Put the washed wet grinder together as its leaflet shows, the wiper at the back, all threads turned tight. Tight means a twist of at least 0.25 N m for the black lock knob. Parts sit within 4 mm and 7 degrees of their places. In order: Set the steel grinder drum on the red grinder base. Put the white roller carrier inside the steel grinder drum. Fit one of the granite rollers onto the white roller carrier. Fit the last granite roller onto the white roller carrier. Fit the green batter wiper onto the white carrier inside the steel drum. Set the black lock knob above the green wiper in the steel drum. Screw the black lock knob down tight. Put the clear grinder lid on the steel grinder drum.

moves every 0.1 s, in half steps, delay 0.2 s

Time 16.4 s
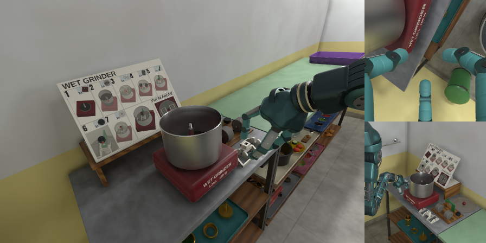C529 R542578339464591520547536419054t500465653i531518653m469518653e633551300

R515522484
R505508495498502500500
hold
hold
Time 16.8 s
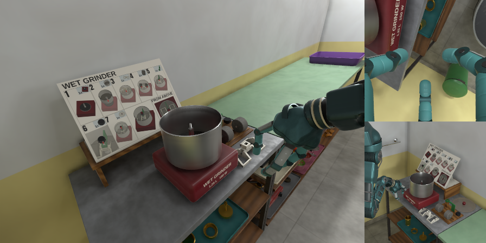C529 R546583335465592516545531416054t500465653i531518653m469518653e638550301

B501500499
B506500491
B516500475
B527499456
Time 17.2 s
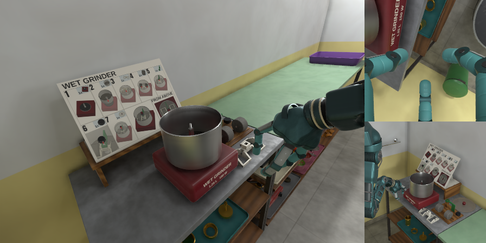C529 R546583336465592516544531416054t500465653i531518653m469518653e637550301

B537498441
R500502510 B543497432
B545497430
B543497433
